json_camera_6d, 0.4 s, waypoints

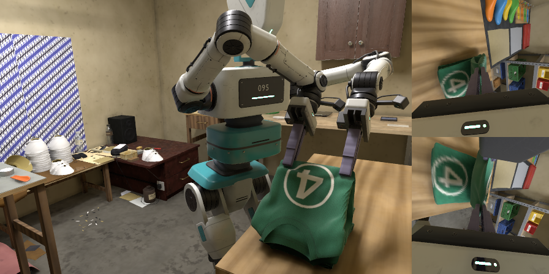R 217 67 739, -37 87 -33, -47 -48 -74, 7. L 326 82 657, -37 86 -34, -47 -49 -73, 6. Base. Camera 1212, -4 -97 -24
{"right": {"position": [0.217, 0.067, 0.739], "rotation": [0.802, 0.116, -0.586, -0.469, -0.484, -0.738], "gripper": 0.007}, "left": {"position": [0.326, 0.082, 0.657], "rotation": [0.800, 0.116, -0.589, -0.470, -0.489, -0.735], "gripper": 0.006}, "base": [0.000, 0.000, 0.000]}

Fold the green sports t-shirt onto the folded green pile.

{"right": {"position": [0.222, 0.071, 0.745], "rotation": [0.801, 0.117, -0.586, -0.468, -0.487, -0.737], "gripper": 0.005}, "left": {"position": [0.330, 0.087, 0.664], "rotation": [0.800, 0.117, -0.589, -0.469, -0.491, -0.734], "gripper": 0.004}, "base": [0.000, 0.000, 0.000]}
